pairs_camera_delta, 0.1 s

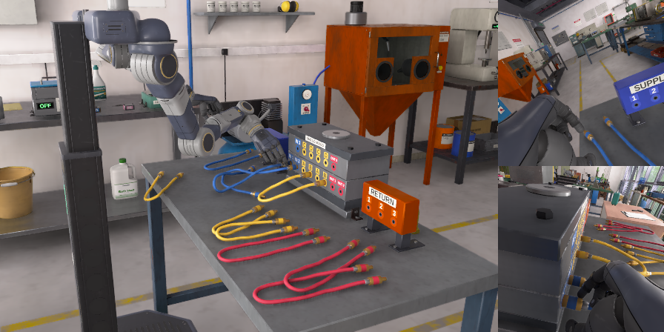R 121 -13 1722, 50 82 28, 26 17 -95, 20, tips 15 23 124, 16 72 126, 6 44 74, -10 40 65, -21 39 58. L -128 -181 1956, 42 87 25, -78 49 -39, 19, tips 15 -23 124, 15 -71 125, 6 -44 74, -10 -40 66, -22 -39 60. Base. Camera 1445, 0 -95 -31

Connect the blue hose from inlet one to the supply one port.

R: position x=-5 y=-7 z=-5 grip=-1 thumb thumb_x=+0 thumb_y=+1 thumb_z=-1 index index_x=+0 index_y=+0 index_z=-1 middle middle_x=+0 middle_y=+0 middle_z=+0 ring ring_x=+0 ring_y=+0 ring_z=+1 little little_x=+0 little_y=+0 little_z=+0 | L: position x=+2 y=+1 z=-1 rotation rx=-0.1 ry=-0.3 rz=-0.6 grip=+1 thumb thumb_x=+0 thumb_y=+0 thumb_z=+0 index index_x=+0 index_y=+0 index_z=+0 middle middle_x=-1 middle_y=+0 middle_z=+0 ring ring_x=+0 ring_y=+0 ring_z=+0 little little_x=+1 little_y=-1 little_z=-1 | base forward=+0 left=+0 turn_left=+0.0
